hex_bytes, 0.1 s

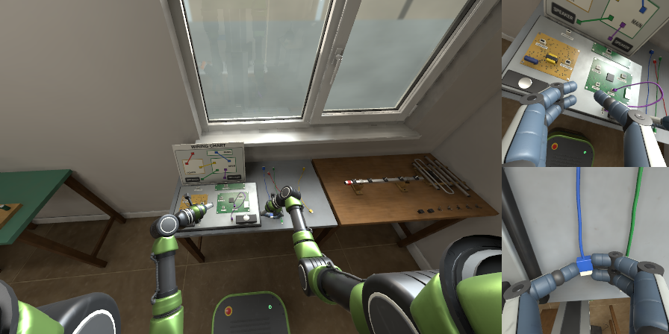R 119 907 431, 0 100 0, 100 0 7, 13, tips 0 -16 129, 12 15 131, -12 14 130. L -224 713 384, 0 79 62, 93 -23 29, 24, tips 0 21 145, 12 -20 147, -12 -20 147. Base. Camera 1668, 0 74 67, 100 0 0

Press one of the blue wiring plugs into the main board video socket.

8018007C3800800800FFF800800800800800800800800800800800800800800800B73800800800800800800800800800800800800
